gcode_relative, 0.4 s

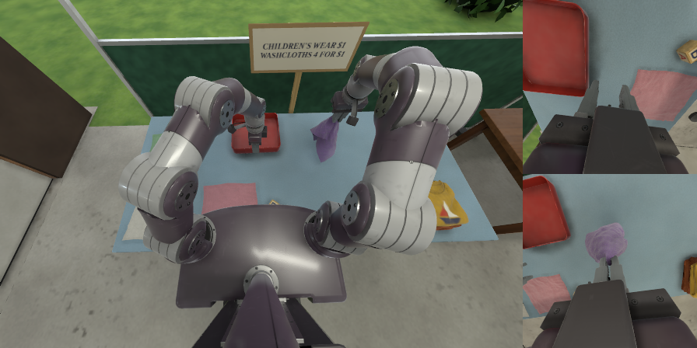R 467 -301 323, 21 -4 -98, 0 -100 4, 8. L 447 7 183, 0 0 -100, -100 4 0, 40. Base. Camera 2 -3 845, 42 -1 -91, -3 -100 0

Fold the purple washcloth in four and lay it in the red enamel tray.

T1 G91 G1 X-39.2 Y1.8 Z-3.1 A0.1 B3.1 C0.0 S6.2
T2 G91 G1 X0.3 Y0.0 Z-0.2
